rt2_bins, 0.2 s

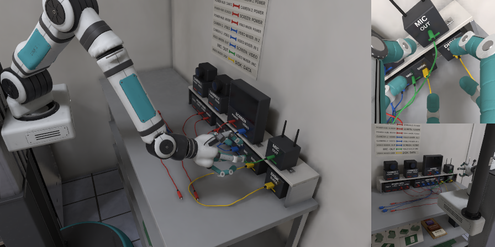R 618 -381 215, 93 -5 -38, -38 0 -93, 73, tips 0 -44 147, 42 -14 147, 26 36 147, -26 36 147, -42 -14 147. Base. Camera 213 -942 755, 33 78 -53, 92 -39 0

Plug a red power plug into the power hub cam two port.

0 106 128 130 128 128 128 138 128 128 128 128 128 128 128 128 128 128 128 128 128 128 128 128 128 128
